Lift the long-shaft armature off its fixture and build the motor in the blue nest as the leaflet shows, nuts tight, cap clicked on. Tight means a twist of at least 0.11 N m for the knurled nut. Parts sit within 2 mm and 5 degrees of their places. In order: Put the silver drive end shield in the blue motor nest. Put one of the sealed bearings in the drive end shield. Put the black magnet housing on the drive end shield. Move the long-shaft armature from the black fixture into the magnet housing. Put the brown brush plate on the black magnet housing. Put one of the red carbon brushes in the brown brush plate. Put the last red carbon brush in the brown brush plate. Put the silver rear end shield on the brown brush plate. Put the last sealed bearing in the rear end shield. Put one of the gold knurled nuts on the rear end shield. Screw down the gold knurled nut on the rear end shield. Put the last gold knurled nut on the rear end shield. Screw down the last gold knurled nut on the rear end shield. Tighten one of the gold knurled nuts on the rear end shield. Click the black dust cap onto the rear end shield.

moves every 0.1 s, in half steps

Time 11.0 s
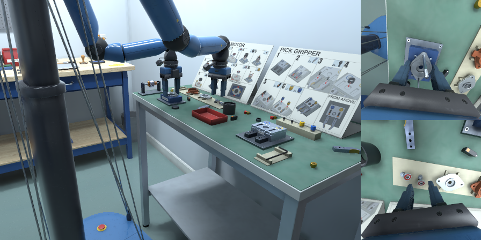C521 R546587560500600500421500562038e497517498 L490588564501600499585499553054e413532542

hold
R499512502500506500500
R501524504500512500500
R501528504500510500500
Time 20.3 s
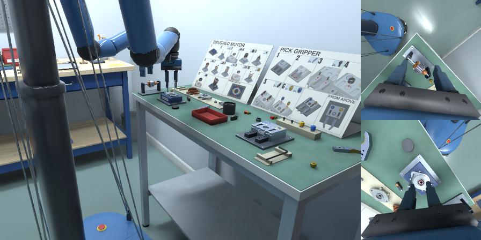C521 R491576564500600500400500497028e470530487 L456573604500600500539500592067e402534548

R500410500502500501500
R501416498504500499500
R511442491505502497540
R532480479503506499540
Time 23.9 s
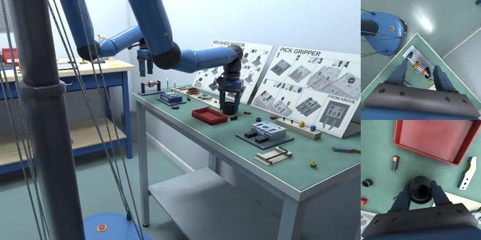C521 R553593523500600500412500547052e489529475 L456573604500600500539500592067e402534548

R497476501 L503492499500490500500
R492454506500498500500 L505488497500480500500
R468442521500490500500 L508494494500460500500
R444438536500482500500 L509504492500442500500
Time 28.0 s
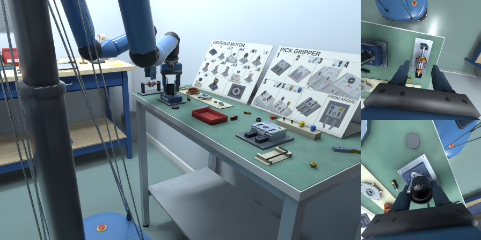C521 R490583564500600502402500479052e470530486 L462576600500600500447500585057e404534548

L502522501
L502528501
L500530500
L500528500
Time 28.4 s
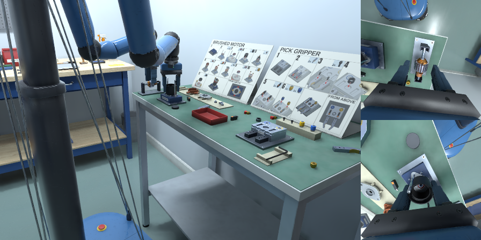C521 R490583564500600502402500479052e470530486 L462582601500600500447500585057e404534548

R500500500500500500514 L500522500500500500471
L498512499
hold
hold
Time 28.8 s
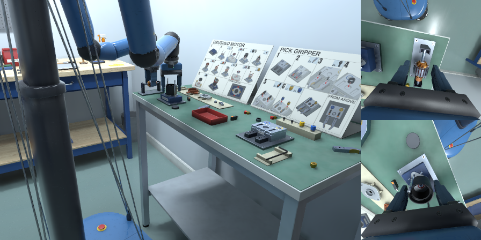C521 R490583564500600502402500479066e470530486 L462585601500600500447500585057e403534547

hold
hold
R501496498 L500496500
R501478498 L500476500
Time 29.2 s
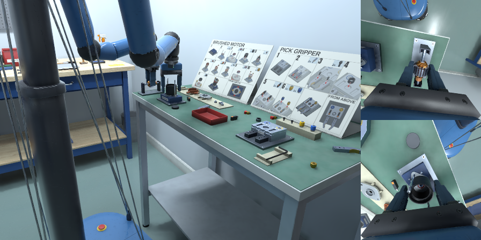C521 R490583564500600502402500479066e470530486 L462585601500600500447500585036e403534547

R500454500 L503450499499500497500
R500426500 L507432492496504492500
R499408497502502501465 L515426482492512485500
R498406489511506499500 L526442467486524466500
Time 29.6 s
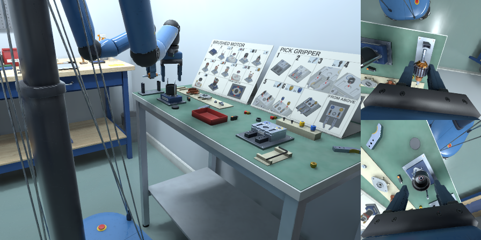C521 R490568564500600503402501480066e471529487 L464571599506600497451506587036e404534548

R496414475520514498500 L537464453481536449500
R492440449525530500500 L541474448482538441500
R489464427528542503500 L544474445485538438500
R491480434528538505500 L544474445488536435500
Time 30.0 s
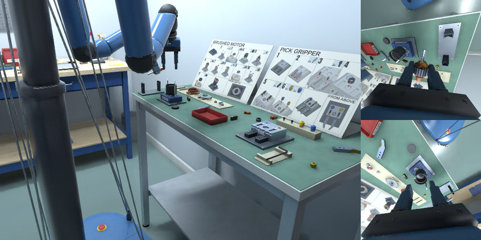C521 R489555556502598518400503496044e468534473 L472565590538590480480529594036e397535543

R495488454522528503500 L544472445493534432500
R497496478510514501500 L543472449497530429500
R499500496502504501500 L541472453499526430500
L539470454501520429500
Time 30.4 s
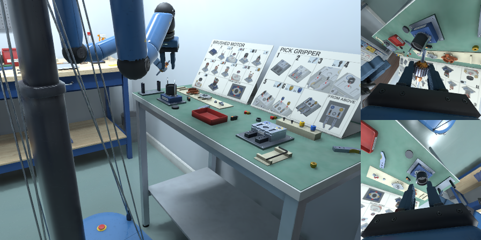C521 R488553547504595531401500514031e465535463 L482558576574555461525531592036e391536536

R499500502500500500500 L537470453502516427500
L533470452504512425500
L530478455507508429500
L522506467505504449500
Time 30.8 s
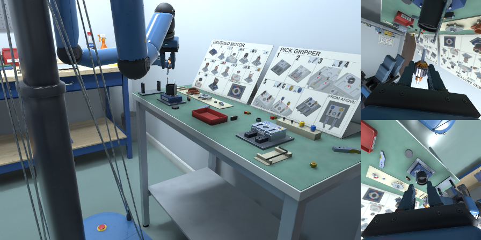C521 R488553548504595531401500514031e465535463 L490552566588511454546507589036e388535532

L513534481501500471500
L507546492
L501544498501500498500
L500526500
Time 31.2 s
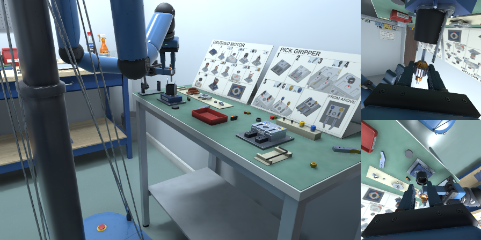C521 R488553548504595531401500514031e465535463 L492561563588500453547500588036e389536534

hold
hold
hold
hold
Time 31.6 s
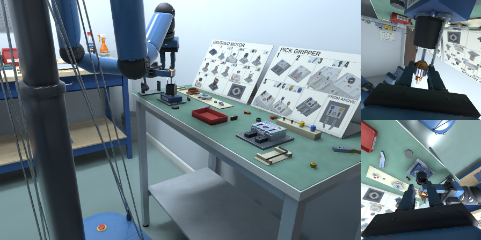C521 R488553548504595531401500514031e465535463 L492562563588500453547500588036e389536535

R503504522496500501500
R506508544489500501500
R509510556487500502500 L499500502
R509510560487500502500
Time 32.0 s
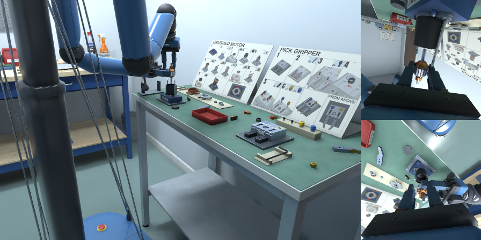C521 R489554556504597524401500514031e467534473 L492562563588500453547500588036e389536535

R508508551491500501500
R505504535
R502500518
hold
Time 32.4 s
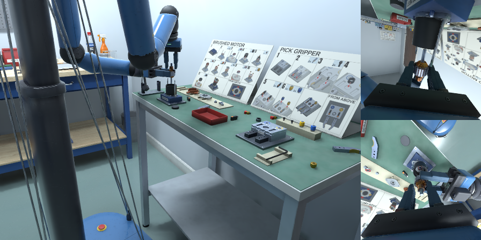C521 R491556564503598520401500514031e470531482 L492562564588500453547500588036e389536535

R499498497
R499500497500500500477
R500500500
hold
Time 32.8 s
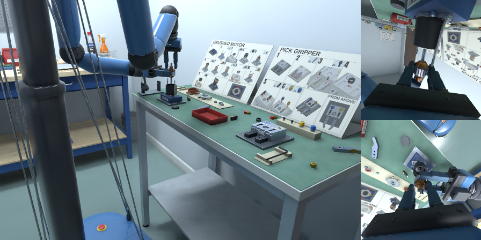C521 R491556564503598520401500514031e470531482 L492562563588500453547500588036e389536535

hold
hold
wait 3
L498500499500500500520
hold
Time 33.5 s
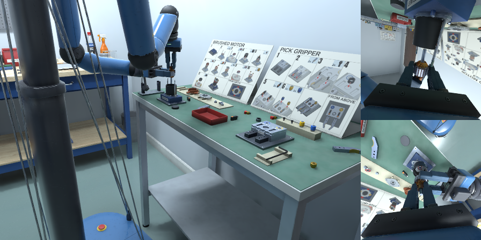C521 R491556564503598520401500514016e470531482 L492562563588500453547500588036e389536535

hold
hold
hold
hold
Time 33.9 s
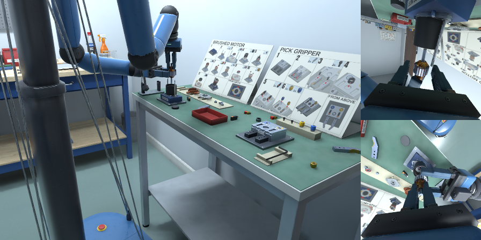C521 R491556564503598520401500514016e470531482 L492562563588500453547500588056e389536535

L490500505
L471500516
L451492526
L432480534
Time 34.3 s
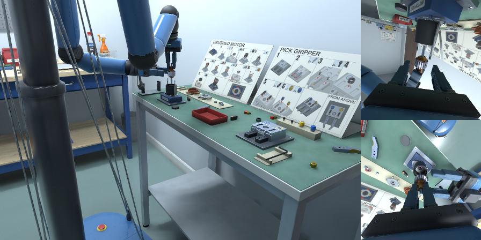C521 R491556564503598520401500514016e470531482 L484561568588500453547500588056e388536533

L438472538502500507500
L465472535506500519500
L491488533511500537500
L510512539517500554500
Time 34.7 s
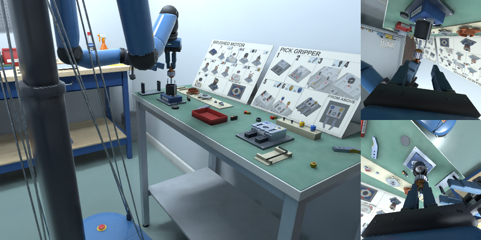C521 R490556564503598520401500514016e470531482 L477557576586522454546505589056e388536532

L519528544521498564500
L519534544522494567500
L516532546524492567500
L514530547524492565500
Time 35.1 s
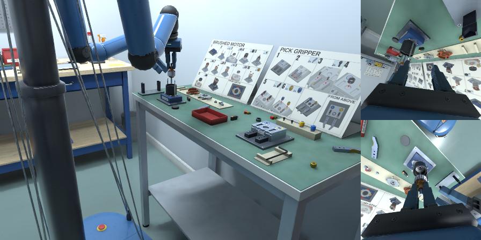C521 R491556564503598520401500514016e470531482 L481565586564568465538511592056e394535542

L511528548526490566500
L511526548526488566500
L511524548527488562500
L509522547530488561500
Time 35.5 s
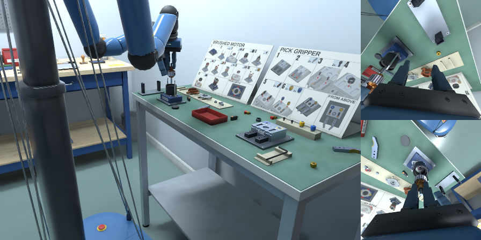C521 R491556564503598520401500514016e470531482 L484571597525596486525507597056e408532552

L505514540526490553500
L505508529519492538500
L501504517513496523500
hold
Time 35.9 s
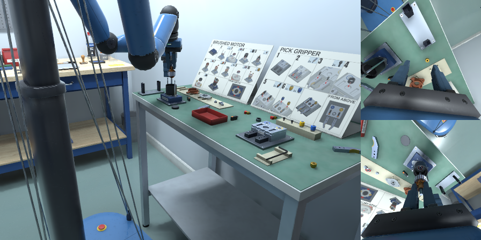C521 R491556564503598520401500514016e470531482 L485573602500600500519500598056e420528557

L497500501
hold
hold
R500512500
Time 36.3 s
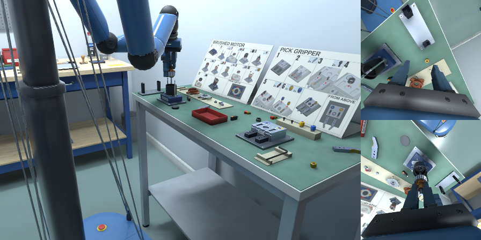C521 R491556564503598520401500514016e470531482 L485573603500600500519500598056e420528557

R498526499
R498534499498500499500
R498536499
R498534499
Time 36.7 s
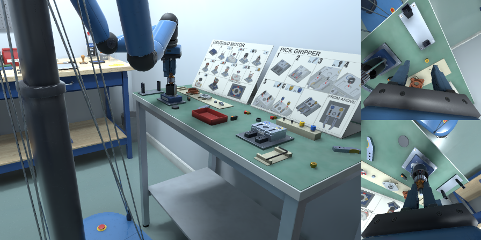C521 R490564564503598519401500514016e469532480 L485573602500600500519500598056e420528557

R499528497
R501518498
R500510500
R500506500
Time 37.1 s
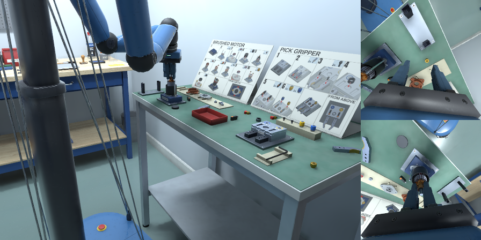C521 R490568564503598519401500514016e468532478 L485573602500600500519500598056e420528557

R500504500
hold
hold
hold
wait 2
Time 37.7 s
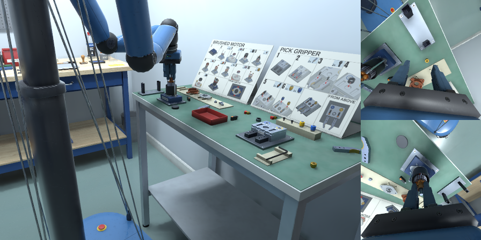C521 R490569564503598519401500514016e468532478 L485573602500600500519500598056e420528557

R501496498
hold
hold
hold
R498508499
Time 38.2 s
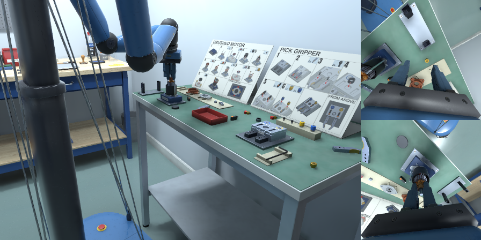C521 R490568564503598519401500514016e468532478 L485573602500600500519500598056e420528557

R498520499
R500524500
R501520498
R501512498
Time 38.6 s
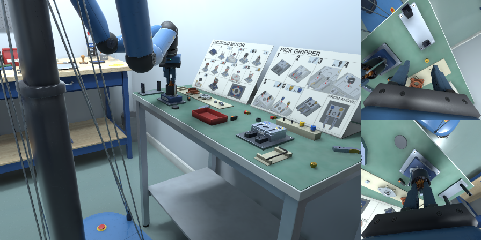C521 R490573564503598519401501514016e468533477 L485573602500600500519500598056e420528557

R500506500500500500515
R500502500500500500509
hold
hold
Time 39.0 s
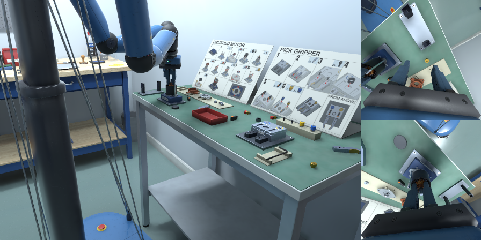C521 R490574564503598519401500514016e468533477 L485573602500600500519500598056e420528557

hold
hold
hold
hold
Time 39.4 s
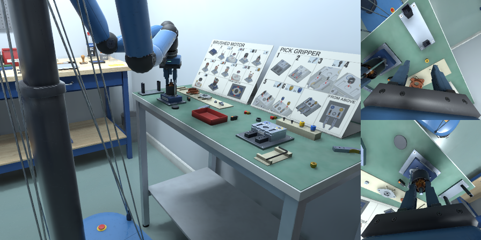C521 R490574564503598519401500514025e468533477 L485573602500600500519500598056e420528557

R500496500 L503498499500500500514
R498478499 L511494498
R500456500 L527492496500504500500
R500438500 L549508491500510500500
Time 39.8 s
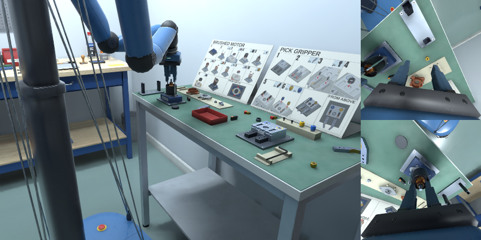C521 R490569564503598520401500514025e468533478 L488572602500600500521500598056e422527558

R506436496500498500507 L572526488500512500500
R525466487498490499500 L580536487500514500500
R548500476494480498500 L582536488500514500500
R569520464493470496500 L580536487501514498500
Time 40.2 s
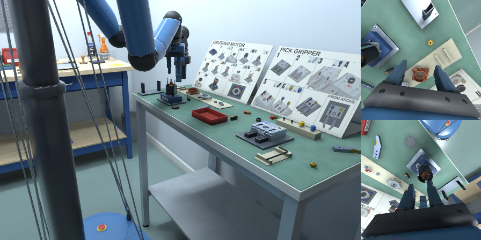C521 R496562561503598518400502506032e470532480 L504579599499600500531500595070e435520560

R582530458494464494500 L576532488501514498500
R585532455494462494500 L558524490501510498500
R586532453493462496500 L538516494501506498500
R586532453493462496500 L516508497
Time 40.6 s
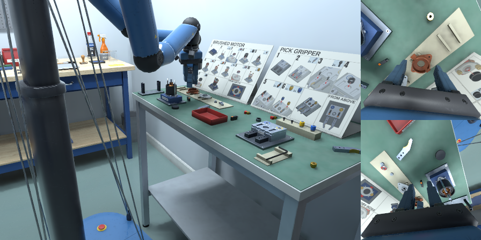C521 R515569551501599514403504477032e475532477 L517585597500600500538500592070e447510563

R587532456494460494500
R587532456493460496500
R585532455491462495500
R587532456493462496500
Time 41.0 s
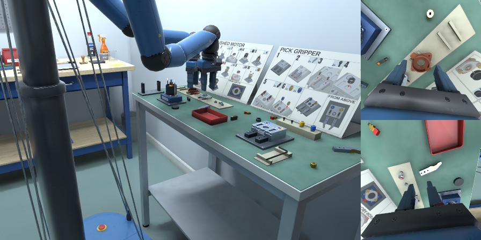C521 R534576541501600509414505449032e481531477 L518585597500600500538500592070e447510563

R587532456492460497500
R589530454492460497500
R588530454493462496500
R584530457494462498500 L500500500
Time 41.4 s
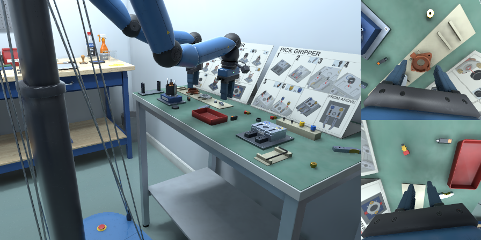C521 R554583531500600504434503425032e491528479 L518585597500600500538500592070e447510563

R579530459494464498500
R564522467496472499500
R544514477496480499500
R521506488
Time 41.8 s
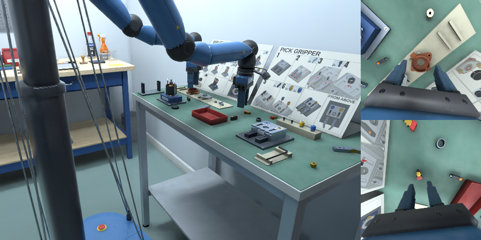C521 R568589523499600500452500412032e501523480 L518585597500600500538500592070e447510563

hold
hold
R497498501500498500500
hold
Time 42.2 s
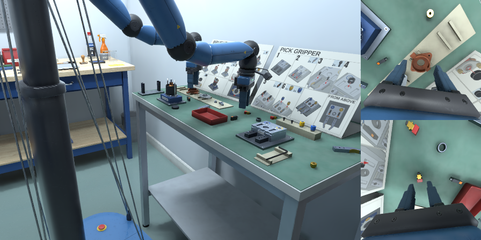C521 R569589523500600500453500412032e502523480 L518585597500600500538500592070e447510563

hold
hold
R500500500
L500506500
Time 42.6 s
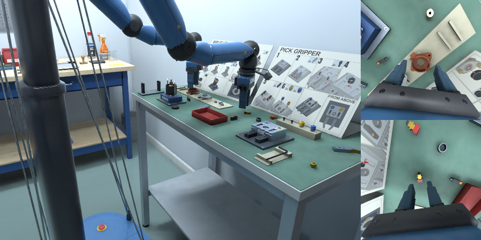C521 R569589523500600500453500411032e502523480 L518585597500600500538500592070e447510563

L501518498
L501526498
L500528500
L500520500
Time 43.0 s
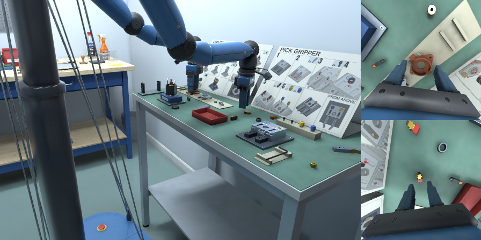C521 R569589523500600500453500411032e502523480 L518591597500600500538500592070e449507564

L500508500
hold
hold
L500500500500502500473
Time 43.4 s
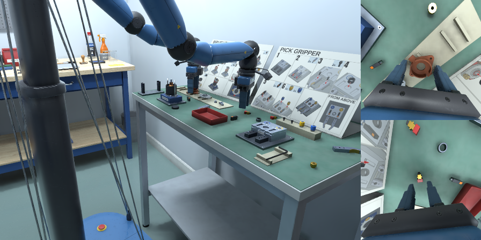C521 R569589523500600500453500411032e502523480 L518592597500600500538500592070e450507564

L500500500
hold
hold
hold
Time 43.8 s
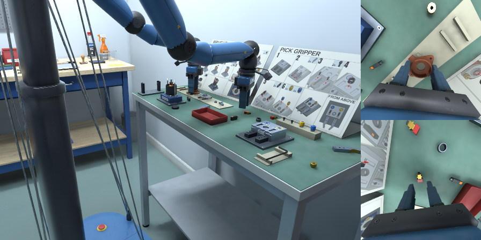C521 R569589523500600500453500411032e502523480 L518592597500600500539500592052e450507564

hold
L499488497
L495470496
L486456485
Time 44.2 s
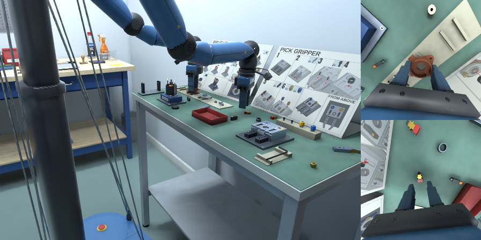C521 R569589523500600500453500411032e502523480 L518589597500600500539500592052e448509563

L473450468
L461446453
L452446443
L449446438
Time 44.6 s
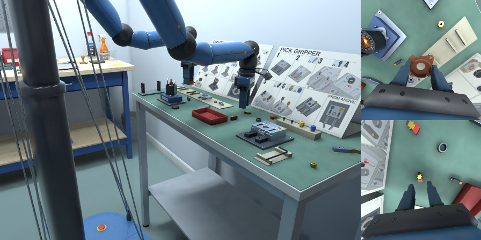C521 R569589523500600500453500411032e502523480 L512578589501600500539499592052e436520555

L449448438
L449448438
L447446438499500497500
L449452438499500496500
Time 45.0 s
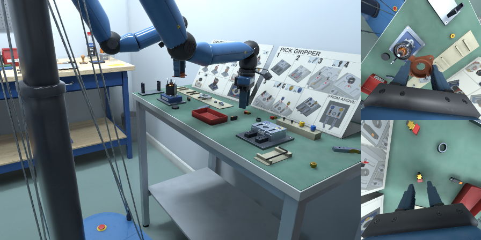C521 R569589523500600500453500411032e502523480 L499565574502600501539499592052e425528548

L452472442500500494500
L460494450502500494500
L475516473499500504500
L492528491497500509500
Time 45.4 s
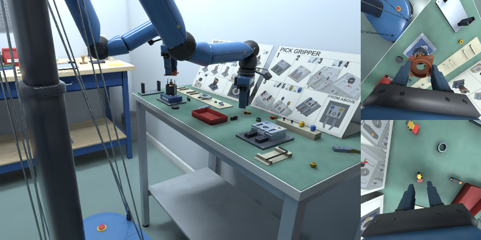C521 R568589523500600500453500411032e502523480 L490563564504600501539497592052e416532543

L501520498497500508500
hold
hold
hold
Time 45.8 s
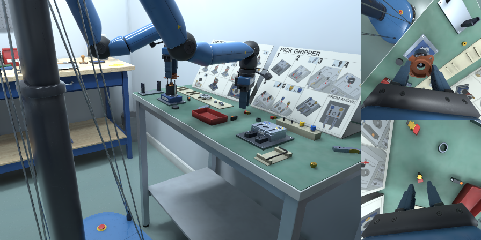C521 R569589523500600500453500411032e502523480 L491566564501600500539500592052e417531543

hold
hold
L500498500
L500498500
